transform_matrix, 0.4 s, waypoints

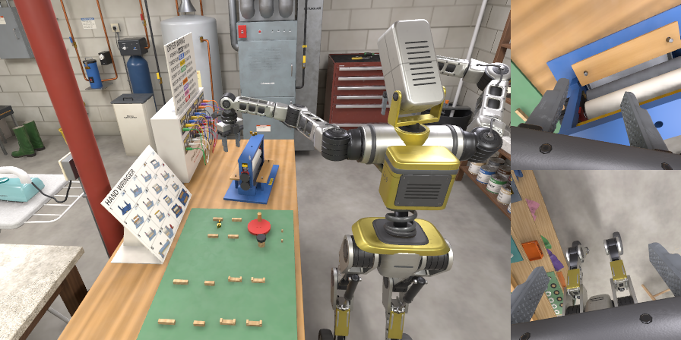R 395 -80 361, 0 0 -100, 0 -100 0, 110. L 354 625 218, 1 0 -100, 72 -69 1, 58. Base. Camera -899 391 833, 86 9 -50, 8 -100 -4
right matrix: 1.000 0.000 0.000 0.395 0.000 -1.000 0.001 -0.080 0.000 -0.001 -1.000 0.361; gripper: 0.110
left matrix: 0.694 0.720 0.008 0.354 0.720 -0.694 -0.001 0.625 0.005 0.006 -1.000 0.218; gripper: 0.058
base: 0.000 0.000 0.000

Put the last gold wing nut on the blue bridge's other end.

right matrix: 1.000 0.000 0.000 0.395 0.000 -1.000 0.000 -0.080 0.000 0.000 -1.000 0.361
left matrix: 0.434 0.901 0.004 0.228 0.901 -0.434 0.001 0.639 0.003 0.003 -1.000 0.149
